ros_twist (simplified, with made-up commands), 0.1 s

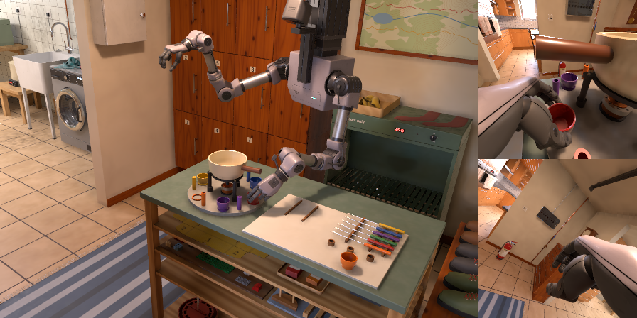R 644 -406 500, 46 -2 -89, 89 9 45, 30, tips 15 25 125, 22 69 125, 5 70 125, -11 40 66, -27 38 59. L 559 231 56, 20 -55 -81, -94 -35 0, 55, tips 14 -10 125, 23 -80 125, 5 -81 126, -12 -43 55, -28 -40 51. Base. Camera 1536 1472 931, -53 -74 -41, -82 57 3

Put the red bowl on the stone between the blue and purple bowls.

right_twist: {linear: {x: 0.000, y: 0.000, z: 0.000}, angular: {x: 0.00, y: 0.00, z: 0.00}}
right_gripper: {position: 0.030}
right_thumb: {thumb_x: 0.000, thumb_y: 0.000, thumb_z: 0.000}
right_index: {index_x: 0.000, index_y: 0.000, index_z: 0.000}
right_middle: {middle_x: 0.000, middle_y: 0.000, middle_z: 0.000}
right_ring: {ring_x: 0.000, ring_y: 0.000, ring_z: 0.000}
right_little: {little_x: 0.000, little_y: 0.000, little_z: 0.000}
left_twist: {linear: {x: 0.000, y: 0.000, z: 0.000}, angular: {x: 0.00, y: 0.00, z: 0.00}}
left_gripper: {position: 0.064}
left_thumb: {thumb_x: 0.000, thumb_y: 0.000, thumb_z: 0.000}
left_index: {index_x: 0.000, index_y: 0.000, index_z: 0.000}
left_middle: {middle_x: 0.000, middle_y: 0.000, middle_z: 0.000}
left_ring: {ring_x: 0.000, ring_y: 0.015, ring_z: 0.026}
left_little: {little_x: 0.004, little_y: 0.016, little_z: 0.025}
cmd_vel: {linear: {x: 0.000, y: 0.000}, angular: {z: 0.00}}
